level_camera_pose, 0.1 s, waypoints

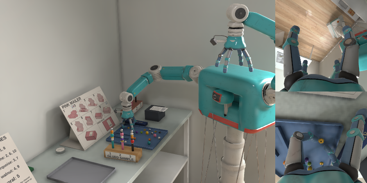R -100 880 1915, 1 100 0, 92 -1 39, 23, tips 0 -18 111, 94 0 110, 0 18 111, -92 0 112. L 377 314 1231, -1 100 0, -75 -1 67, 126, tips 0 73 123, 73 0 123, 0 -73 123, -73 0 123. Base. Camera 1713, -1 31 95, 100 4 0
R475720729501600500592499539023t500500500i500500500m500500500r500500500 L594579558499600500425499567126t500500500i500500500m500500500r500500500 B500500500

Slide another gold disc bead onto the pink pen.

R475722729500600500592500538023i503500497m500499499r497500497 L594578558500600500425500567126 B500500499
